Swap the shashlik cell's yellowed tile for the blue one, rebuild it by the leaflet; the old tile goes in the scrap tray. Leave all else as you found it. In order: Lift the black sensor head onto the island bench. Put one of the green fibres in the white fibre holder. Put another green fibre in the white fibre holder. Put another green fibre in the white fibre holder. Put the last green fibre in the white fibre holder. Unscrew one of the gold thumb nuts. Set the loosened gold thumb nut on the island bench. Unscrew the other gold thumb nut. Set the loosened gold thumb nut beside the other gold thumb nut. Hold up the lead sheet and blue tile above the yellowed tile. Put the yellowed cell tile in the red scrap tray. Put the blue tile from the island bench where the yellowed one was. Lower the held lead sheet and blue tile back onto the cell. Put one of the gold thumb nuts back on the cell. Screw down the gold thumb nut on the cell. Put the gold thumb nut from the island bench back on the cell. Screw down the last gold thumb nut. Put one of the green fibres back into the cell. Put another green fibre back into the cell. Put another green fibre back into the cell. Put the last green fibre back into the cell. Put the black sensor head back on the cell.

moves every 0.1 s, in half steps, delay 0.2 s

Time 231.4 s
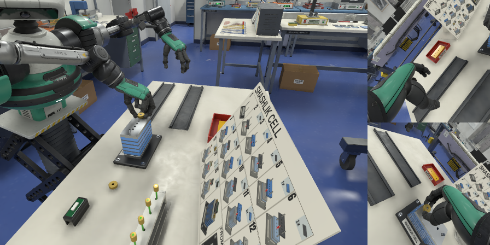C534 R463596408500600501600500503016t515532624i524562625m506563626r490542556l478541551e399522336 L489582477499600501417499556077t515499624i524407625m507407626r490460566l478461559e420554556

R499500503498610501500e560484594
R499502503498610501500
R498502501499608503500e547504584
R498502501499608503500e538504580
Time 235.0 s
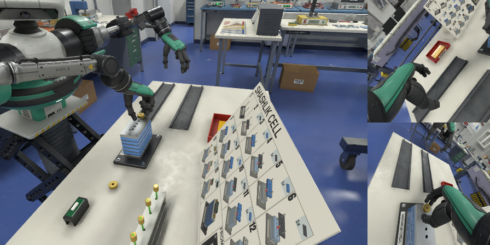C534 R463596407501600500555499583030t515524625i524569625m506569626r490541566l479539559e394538325 L489582477500600501417499556077t515499624i524407625m507407626r490460566l478461559e420554556

R503500501501394502500e563546541
R501500502501390502500
R501500502500390500500e571520569
R499502503500390500500
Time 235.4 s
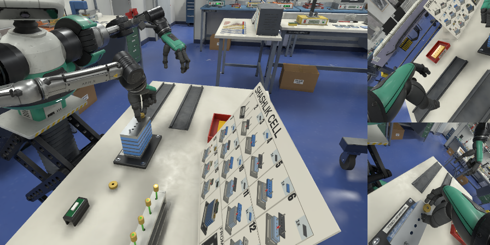C534 R463596406501600501489500599030t515524625i524569625m506569626r490541566l479539559e406548332 L489582477500600501417499556077t515499624i524407625m507407626r490460566l478461559e420554556

R501498502498390501500e565504587
R501500502498390501500
R501498502498414501500e537494569
R498500501497456502500
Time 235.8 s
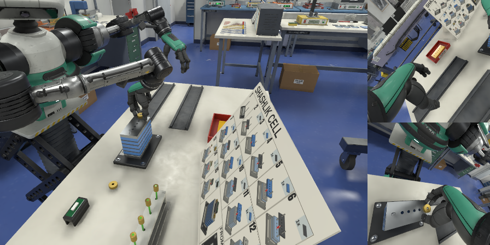C534 R463596407501600502421500562030t515524625i524569625m506569626r490541566l479539559e419550348 L489582477499600501417499556077t515499624i524407625m507407626r490460566l478461559e420554556

R499498498
hold
hold
R500500500500502500500t500506500i500495500m500494500
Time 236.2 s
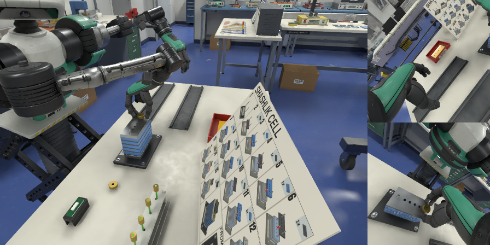C534 R463596407500600501407500536030t515524625i524569625m506569626r490541566l479539559e421549353 L489582477500600501417499556077t515499624i524407625m507407626r490460566l478461559e420554556

R500500500500504500500
R500500500500506500500t500506500i499495500m500494500
R500500500500508500500t500505500i499495500m500499500
R500500500500508500500t500500499i500495500m500499499
